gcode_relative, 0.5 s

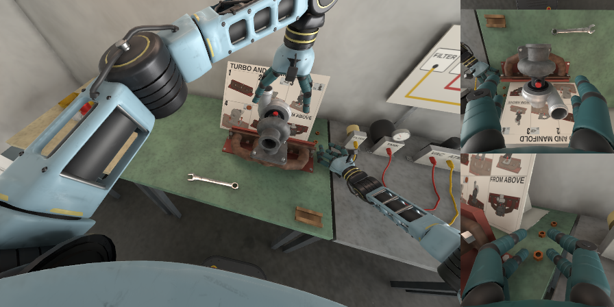R 647 -301 40, 87 43 -24, 44 -90 0, 30, tips 19 -23 131, 19 23 131, -19 23 131, -19 -23 131. L 530 -44 348, 1 1 -100, 9 100 1, 112, tips 19 66 131, 19 -66 131, -19 -66 131, -19 66 131. Base. Head 11 54. Camera 127 12 633, 57 12 -81, 20 -98 0

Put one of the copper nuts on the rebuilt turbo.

T1 G91 G1 X4.3 Y1.5 Z-7.6 A0.0 B0.0 C0.0 S30.0
T2 G91 G1 X0.3 Y0.1 Z-0.1
